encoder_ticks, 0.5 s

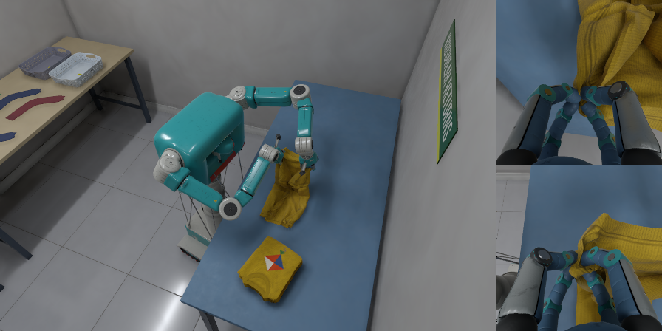R joints 67 6 -47 98 73 -78 123, 337 164 196, -13 66 -74, 80 -37 -47, 6, tips 0 -10 120, 8 0 119, 0 10 119, -9 0 120. L joints 98 42 -85 89 -90 100 -59, 503 190 197, 8 36 -93, -56 -76 -34, 5, tips 0 10 118, 6 0 117, 0 -8 118, -10 0 119. Torso joints 427. Base. Camera 855 -818 1383, -39 54 -75, 84 54 -4
2807,2122,1509,3158,2875,1165,3442,6,0,-10,120,8,0,119,0,10,119,-9,0,120,3162,2521,1082,3059,1021,3183,1372,5,0,10,118,6,0,117,0,-8,118,-10,0,119,427,0,0,2048

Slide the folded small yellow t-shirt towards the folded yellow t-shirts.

2796,2136,1511,3172,2879,1162,3437,0,0,12,102,-22,0,91,0,-22,92,23,0,90,3162,2505,1082,3046,1020,3182,1376,0,0,-9,104,-20,0,93,0,21,92,21,0,93,427,0,0,2048
